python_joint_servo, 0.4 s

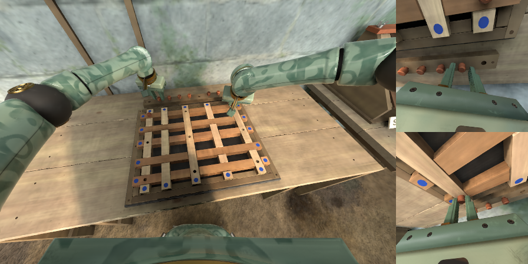R joints 114 25 -124 90 86 -66 106, 642 -162 41, 49 -9 -87, 19 98 0, 17. L joints 92 22 -84 55 101 -87 48, 698 192 32, 24 -4 -97, 19 98 0, 32. Torso joints 242. Base. Head 0 54. Camera 181 0 454, 59 0 -81, 0 -100 0
right.servo_j([1.990, 0.429, -2.156, 1.579, 1.499, -1.152, 1.855])
right.gripper.move(0.017)
left.servo_j([1.603, 0.387, -1.464, 0.965, 1.760, -1.526, 0.844])
left.gripper.move(0.032)
torso.move(0.242)
base.move(0.000, 0.000, 0.000)
head.move(0.000, 0.943)

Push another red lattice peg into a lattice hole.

right.servo_j([1.989, 0.429, -2.157, 1.578, 1.498, -1.151, 1.854])
right.gripper.move(0.000)
left.servo_j([1.604, 0.380, -1.464, 0.955, 1.761, -1.528, 0.851])
left.gripper.move(0.001)
head.move(-0.003, 0.945)
